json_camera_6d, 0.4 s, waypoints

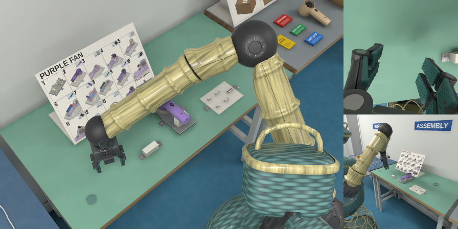R -211 157 1264, -3 48 88, 94 -28 19, 69. Base. Camera 1189, 0 -61 -79
{"arm": {"position": [-0.211, 0.157, 1.264], "rotation": [-0.331, -0.831, 0.446, 0.943, -0.275, 0.186], "gripper": 0.069}, "base": [0.000, 0.000, 0.000]}

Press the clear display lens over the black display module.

{"arm": {"position": [-0.253, 0.218, 1.228], "rotation": [-0.574, -0.677, 0.461, 0.818, -0.459, 0.345], "gripper": 0.079}, "base": [0.000, 0.000, 0.000]}
